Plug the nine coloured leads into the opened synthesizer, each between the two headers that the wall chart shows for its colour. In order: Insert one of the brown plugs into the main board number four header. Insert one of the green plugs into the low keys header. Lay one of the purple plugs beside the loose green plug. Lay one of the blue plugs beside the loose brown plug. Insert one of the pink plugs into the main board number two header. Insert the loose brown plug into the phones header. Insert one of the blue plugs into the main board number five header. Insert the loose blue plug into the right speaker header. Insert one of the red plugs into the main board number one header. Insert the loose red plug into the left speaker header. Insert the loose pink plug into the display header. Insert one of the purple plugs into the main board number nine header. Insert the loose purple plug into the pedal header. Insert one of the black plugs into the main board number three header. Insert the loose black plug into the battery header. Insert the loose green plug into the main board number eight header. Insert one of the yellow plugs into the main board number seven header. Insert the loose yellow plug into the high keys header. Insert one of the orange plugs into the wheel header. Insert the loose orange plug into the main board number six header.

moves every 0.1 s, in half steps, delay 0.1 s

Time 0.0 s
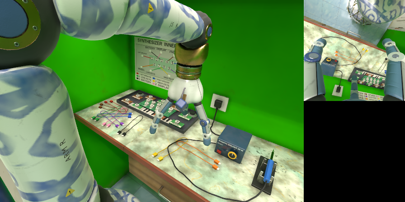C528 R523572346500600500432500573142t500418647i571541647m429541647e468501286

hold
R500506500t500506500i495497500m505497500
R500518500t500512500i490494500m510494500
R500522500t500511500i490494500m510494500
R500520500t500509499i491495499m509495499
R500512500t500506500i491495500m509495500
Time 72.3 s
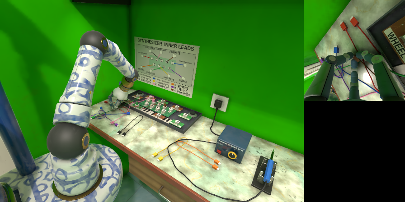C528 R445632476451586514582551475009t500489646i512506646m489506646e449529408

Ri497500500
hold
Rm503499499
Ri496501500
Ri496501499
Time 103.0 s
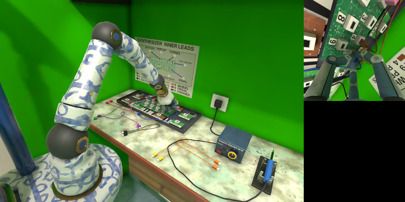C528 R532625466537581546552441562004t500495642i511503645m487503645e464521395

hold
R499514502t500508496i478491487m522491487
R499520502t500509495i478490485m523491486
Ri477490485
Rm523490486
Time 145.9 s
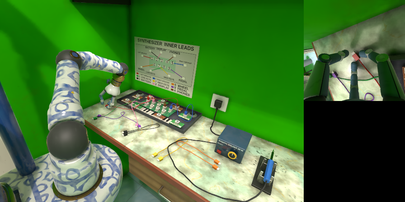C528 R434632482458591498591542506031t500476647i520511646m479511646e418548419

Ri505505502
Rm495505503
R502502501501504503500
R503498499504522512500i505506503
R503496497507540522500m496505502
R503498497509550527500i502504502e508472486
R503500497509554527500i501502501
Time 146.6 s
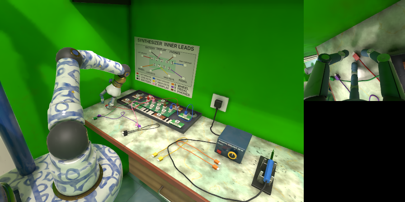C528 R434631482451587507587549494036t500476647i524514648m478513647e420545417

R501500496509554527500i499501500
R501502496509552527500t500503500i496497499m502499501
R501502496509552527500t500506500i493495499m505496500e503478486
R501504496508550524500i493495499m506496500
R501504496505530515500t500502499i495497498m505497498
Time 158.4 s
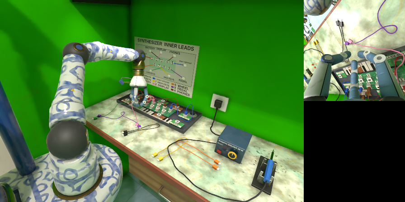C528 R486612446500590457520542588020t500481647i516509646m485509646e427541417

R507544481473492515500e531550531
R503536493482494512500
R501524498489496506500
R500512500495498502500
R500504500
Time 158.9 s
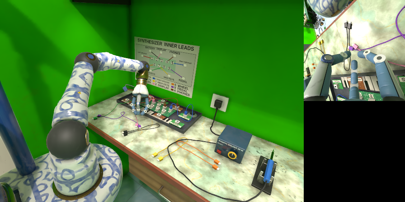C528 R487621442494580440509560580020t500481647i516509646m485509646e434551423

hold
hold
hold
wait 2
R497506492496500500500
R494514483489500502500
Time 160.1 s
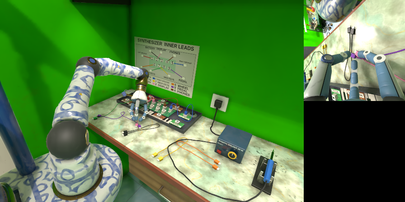C528 R484627435492571430507571570020t500481647i516509646m485509646e434557426

R497514490491500501500
R495510496
R491508501
R484504502m499501500
R478502502e479504498
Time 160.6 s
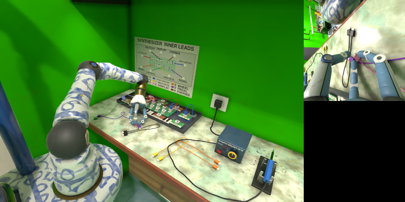C528 R483631433491565425507576565020t500481647i516509646m484507646e434561427

R485504501m500503501e489506502
R496508499m500503501
R503508499
Rm499505501
Rm498506502
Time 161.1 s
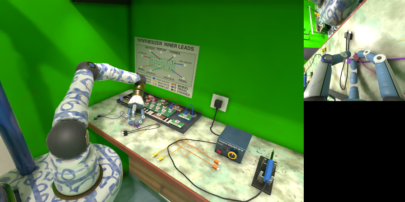C528 R480632433492566425507576565019t500481647i516508646m485506645e431562427

Ri500502501
Rt500503500i498501501m500504502
R498504499t500505500i496499501m503501502
R498506499500498500500t500505500i495499500m503501501
R498506499i497500500
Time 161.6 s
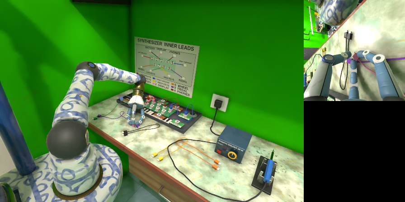C528 R480632433492566425507575565016t500484647i515507647m486505646e431562427

R499506497t500504498i493498497m506500498
R499506497t500509496i487495494m513497495
Rt500513493i481492489m518494490
Rm518495490
Rm518496491
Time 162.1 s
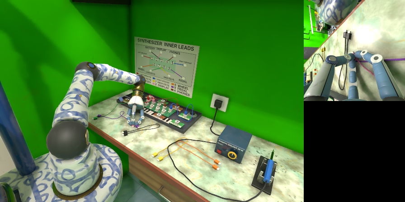C528 R480633433492566425507576565005t500494643i512503646m488501645e431562427

hold
Ri481494490m518496491
hold
hold
R501484498505502498500i482494490
R500462500510502495500t500506497i481494489m519496490
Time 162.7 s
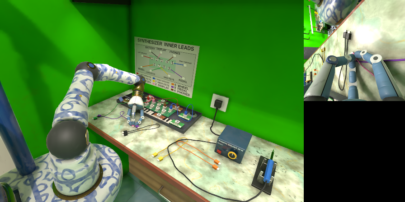C528 R480633433492566425507576565004t500495642i512502646m488500645e431562427

R503436503517504489500t500507497
R509420510524506483500m520495489e476434469
R521420528533508481500i480493488e484438468
R535428548540510479500t500506496e500446472
R548446564543512478500e514462482
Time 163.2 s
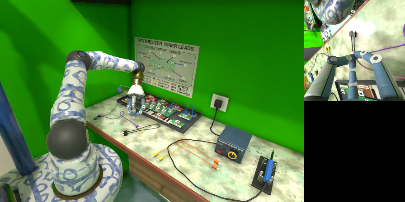C528 R482617437497580440518560578003t500496643i512502646m488501645e426548420

R555460573545514479500e519476490
R559470581545514479500
R560476583545512479500
R562480584547512479500
R562482584547512479500e515496499
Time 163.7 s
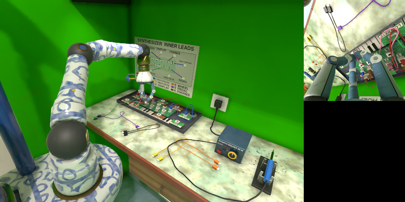C528 R497607457510596475537520591003t500496642i512502646m488501645e432541418

R562484584548514480500e512502502
R561486586548514480500e510504502
R562492584548512480500e511504504
R559502581550512483500e509506505
R545534562548512486500
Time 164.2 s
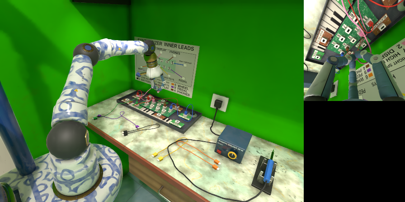C528 R514602481526595514547475584003t500496642i512502646m488501645e437542419

R528566539546510488500
R512580518539508489500
R504576501528506494500
R499558497519504496500e499496497
R499538497512502496500
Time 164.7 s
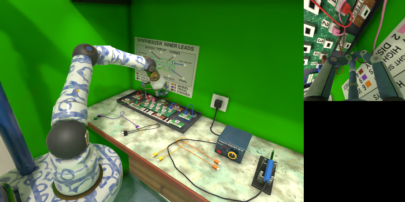C528 R522617492537582544550443565003t500496642i512502646m488501645e436542418

R497520497
hold
hold
hold
hold
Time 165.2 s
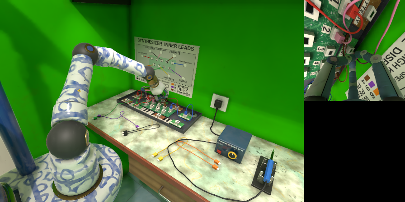C528 R522622491539579548549439561003t500496642i512502646m488501645e436541418

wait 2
R497504501499502502500
R496508500497502501500
R499510502
R504508501
R504506501
R500508500
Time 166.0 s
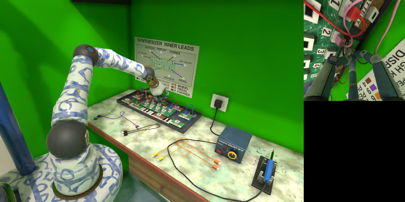C528 R521624492539580547550439562003t500496642i512502646m488501645e436543419

R500512500
R502512501
R502512501
hold
hold
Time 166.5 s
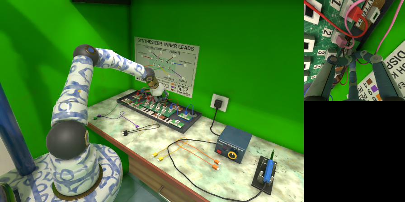C528 R521625492539579547550439561002t500497642i512503646m488501645e436543419

hold
R502514501t500507496i478491486m522493487
R502520501t500508495i476490484m524492485
Rt500508495
hold
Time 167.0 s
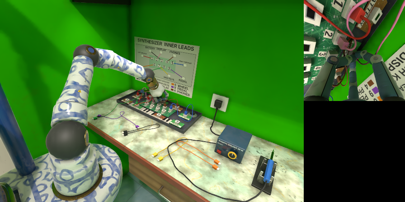C528 R521626492539579547550439561002t500498641i512503646m488501645e436543419

hold
R502506501t500506496i478491486m522492487
R500502500500500500500t500499501i487496493m513497494
R500502500t500486504i501504499m498505500
Rt500483505i506507501m494507502
R502502501t500484504i506508501m493508501
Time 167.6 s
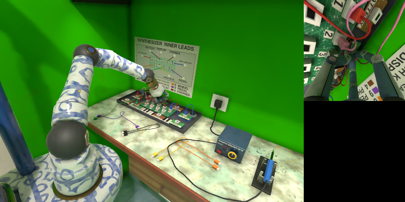C528 R521626491539579547550439561009t500490644i513504645m487503645e436543419

Rt500493502i505507502m495508502
Ri502503501m499504501
R499498497t500497501i500501500m501501500
R493490491i499499500
R488480480
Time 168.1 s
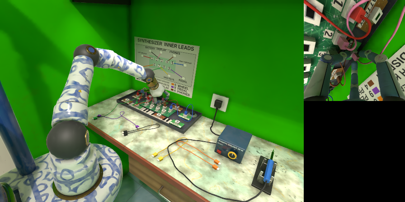C528 R521625491539579547550439562025t500480646i518511647m482511647e436543419

R491472467
R500464461499502502500t500501500e490468477
R504452474499504508500t500501500e491478484
R499442491501508515500e495486490
R489430496499512525500e498486489
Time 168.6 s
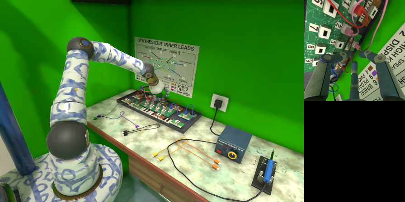C528 R520616484537581546554441560025t500480647i517510647m482511647e434535414

R472426489496518533500e497484486
R445442476492522538500e487482484
R421466467489526541500e476482480
R404486459488526542500e470480478
R397498456488526542500e469480475
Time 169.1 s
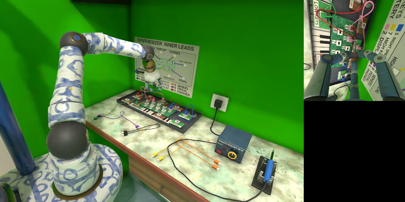C528 R506602478518591537580465549025t500480647i517510647m482511647e430530409

R391508454486528542500e467480474
R388512452485528544500t500502500i499499500m502499500e470482473
R384516451485526544500t500504499i495497498m504497498e472482472
R384520451483526543500t500501500i499499500m501499500e475482471
R386522452483526543500e477484470
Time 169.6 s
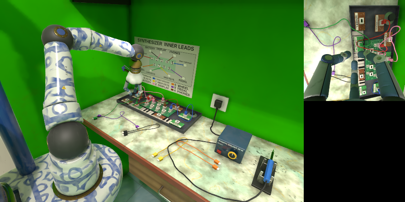C528 R475605465489596525596503528019t500482646i515509646m485509646e421525401

R390522453483526543500e481484471
R394524453483526543500e486486475
R399528457484526541500e489490483
R414536462482524540500e497500497
R434540470481522538500e505510515
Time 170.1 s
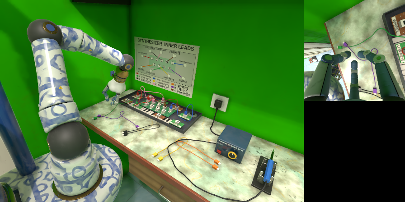C528 R446611453459589519591541501021t500482647i516509647m484509647e416520394

R460542482483518532500e511520532
R481540493484514524500
R496532499490510515500
R500522500494506510500
R501510498
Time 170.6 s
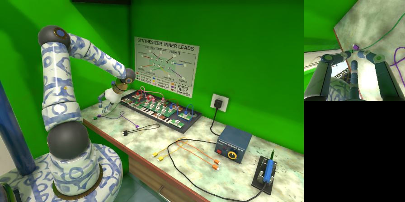C528 R438621450442580515579559483021t500482647i516509647m484509647e418525401

R500504500499502502500
hold
hold
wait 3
R489510506502498507500
R476520512502498516500
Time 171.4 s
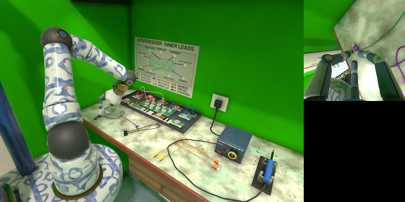C528 R438622449441580515577561481021t500482647i516509647m484509647e419526402

R469530514503496520500
R469532514505496521500
R477528510505498519500
R487522506503500514500
R496514505502500507500e502520516
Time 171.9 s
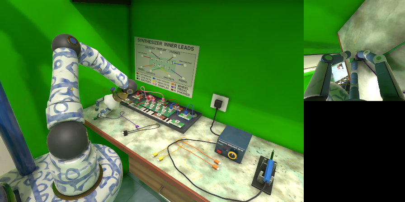C528 R430629453428568515567573486021t500482647i516509647m484509647e423533410

R501510509
R505504515
R510502519
R508504512
R501508503
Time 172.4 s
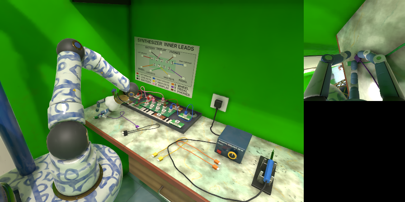C528 R431631456426566515564575486021t500482647i516509647m484509647e425537414

hold
hold
R500502500i500501500m500503501
hold
Rm500504501
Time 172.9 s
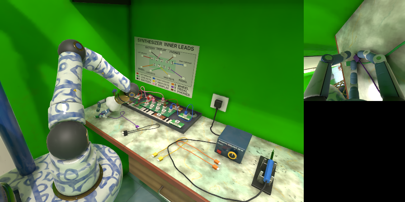C528 R431632456426566515564575486020t500482647i516508647m484507646e425538414

hold
R498496499i500502500m500505501
R500492500500502500500
R503492497500508500500i500501500
R506496496500510500500t500504500i497497500m503499501
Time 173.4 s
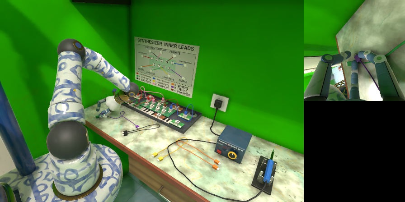C528 R431631456427566516564575485021t500482647i516510647m485510647e425537414

R503506497500506500500t500505500i496497500m504496500
R500514500t500505500i496497500m504495500
R500512500t500502499i497499499m503497498
R500508500t500506497i491496496m509497496
Rt500510495i485494492m515495492
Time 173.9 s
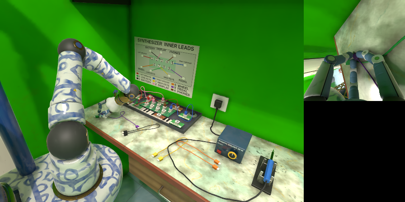C528 R432632456427566519563575483012t500487646i514505647m487504646e425537413

Rt500513494i481492489m519493490
hold
hold
Rt500504498
Ri483495491m517496491
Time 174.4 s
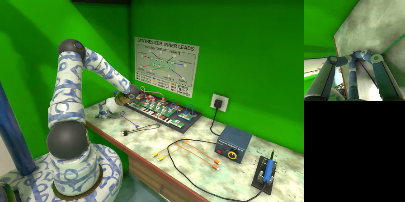C528 R432633456427566519564575483003t500496642i513502646m488501645e425537414

Rt500503498i483495492m516496492
Ri484496492
R500496500503500499500t500505497i481494490m518495490
R500486500505498493500t500506496i480493488m520494489
R500474500507496488500e479476477
R501460496511494483500e473464464
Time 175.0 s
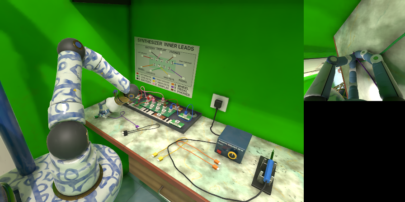C528 R432632456428567520565574484003t500496642i512502646m488501645e425536412

R511452494516490476500e474454451
R531454486519486469500e482452448
R554464478520482465500e488458453
R574476471519482462500e497468463
R588486466518482460500e503474471
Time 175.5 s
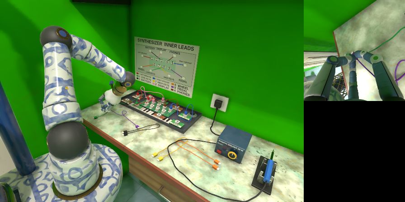C528 R439621453444579524582557502003t500496642i512501645m488501645e419525401

R598494463518480460500e510480480
R604498465517480462500e514486486
R606498470515480461500e514490491
R604494480514480458500e514494497
R602490490512480458500e513496501
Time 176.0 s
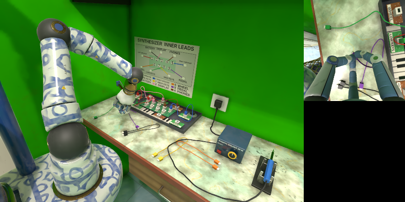C528 R465619444469590531594523525003t500496642i512501645m488501645e423519395

R603488501511480459500e514502508
R602484514510480459500e515506512
R604480525508480456500e515510517
R600478535508480456500e515514523
R596480541508482458500i480495489
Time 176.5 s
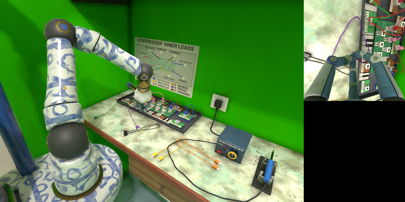C528 R494616446498593537589485544003t500496642i512501645m488501645e427520398

R588486545506482457500
R578496541506480457500
R562512535506482457500e508520523
R546528526504484461500
R525538518502488467500
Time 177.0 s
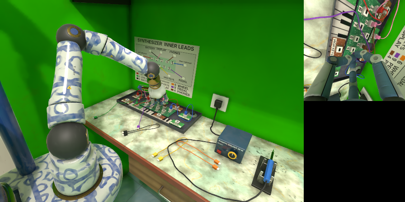C528 R516613457524586544567452556003t500496642i512501645m488501645e432525404

R513538510499490474500
R506530507498494482500
R501520503500496489500
hold
R500502500501500498500
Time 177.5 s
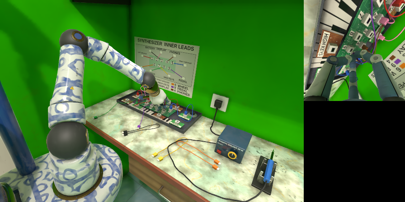C528 R521621460538580547551440562003t500497642i512501645m488501645e431529408

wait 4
Rm520493488
hold
hold
R499504502497500501500
R499508504493500502500
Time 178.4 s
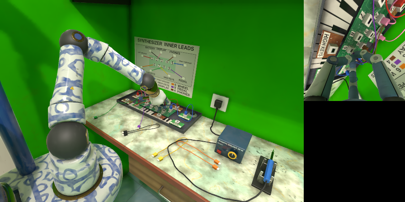C528 R521622460538579547550439562003t500496642i512501645m488501645e431529408

R500508504
R503506503497500501500
R502506501
R500508500
R500510500
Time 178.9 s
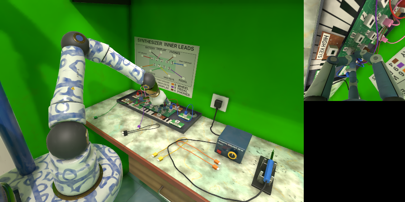C528 R521623461538581544551442564002t500497641i512501645m488501645e432530410

R500512500t500505498
hold
Rt500504498
hold
hold
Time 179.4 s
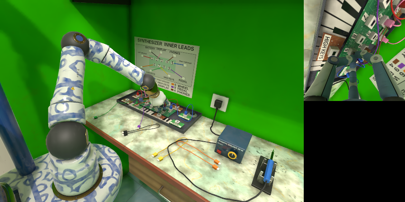C528 R521624460538581544551442563002t500498641i512502645m488501645e432530410

R501514503t500506496i477492486m524491485
R501520503t500507496i476491485m525491484
Rt500507496
hold
hold
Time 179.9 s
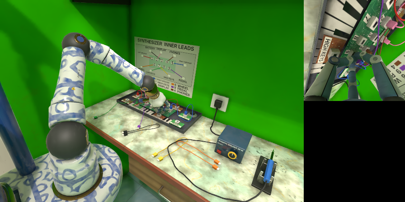C528 R521626461538581544551442564000t500501640i508502644m489498644e432531410

R500504500t500502499i484493490m520497489
Rt500491507i502504502m500508502
Rt500493507i502504502
Rt500494506
R500500500t500494503i497500499m505502499
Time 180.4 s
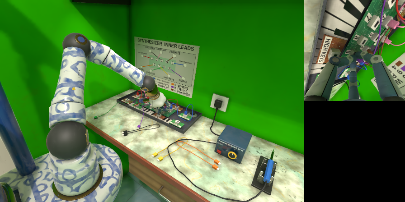C528 R521627461538581544551442564003t500498644i511505646m488504647e432532411

Rt500503498i486493493m514494493
Rt500510493i478489486m522489486
Rt500514491i476488483m524487483
Rt500513491i481490485m523488483
Rt500513492i480490485
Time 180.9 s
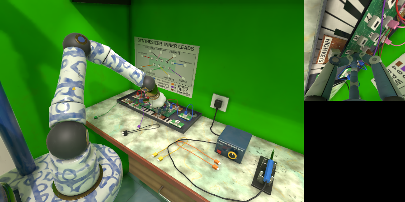C528 R521627461538581544551442564000t500498643i507503644m491504646e432532411

R500498500t500497502i498500500m504499499
R499496502t500504498i489495494m513494493
Rt500511493i482491487m521489485
Rt500496502i502503501m500501500
Rt500498501i499501500m504499498
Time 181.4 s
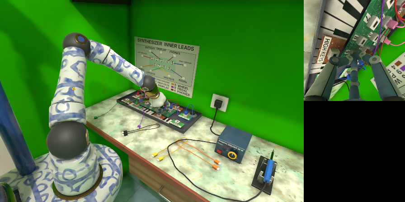C528 R521626461538582544551442564000t500498644i507503645m491504646e432531411

Rt500505497i489495494m513493492
Rt500513492i481490487m522488485
Rt500515490i478488484m523487482
Rt500512492i482490487m519489486
Rt500508496i487492492m514492491
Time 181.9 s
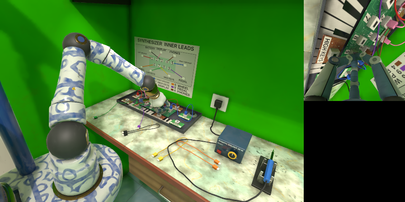C528 R521626461538581544551442564000t500496644i506504645m493504645e432531411

Rt500509495i486492491m515491490
Ri486491491
Rt500503498i494497496m507496495
R499496497t500498500i499500499m502500499
R498494495m502500499
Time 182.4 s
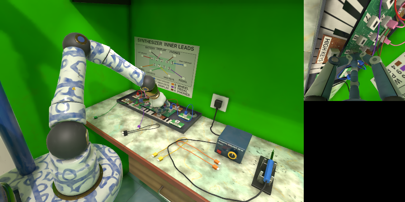C528 R521626461538582544551442564000t500495645i507505645m492504646e432531411

R495490492t500498500i500500499m501500499
R495486492t500495501i502502501m498502500
R495478490t500487502i508505502m492505501
R498470489t500487502i509506502m491506501
R499466491t500491501i507504501
